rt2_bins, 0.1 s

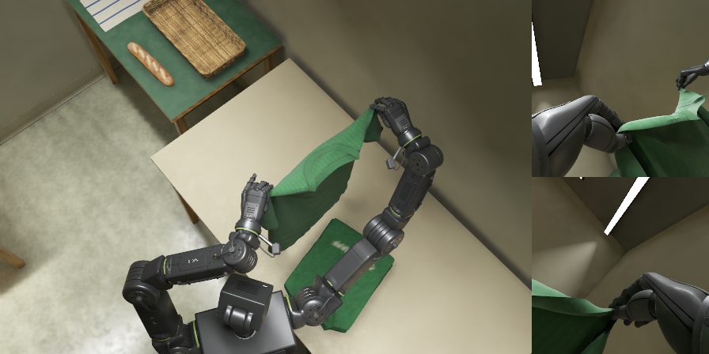R 481 -502 728, 84 26 -48, 45 14 88, 0, tips 12 36 106, 22 42 105, 3 42 107, -11 38 103, -23 40 92. L 325 -159 728, 62 -48 -61, -61 19 -77, 0, tips 15 -32 104, 17 -43 105, 5 -40 106, -11 -38 102, -23 -75 92. Base. Camera -200 -64 2030, 39 -7 -92, -26 -97 -4

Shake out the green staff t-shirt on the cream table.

0 129 129 121 126 131 128 255 128 128 128 128 128 128 128 128 128 128 128 128 128 128 128 128 128 121 129 130 127 255 128 128 128 128 128 128 128 128 128 128 128 128 128 128 128 128 128 128
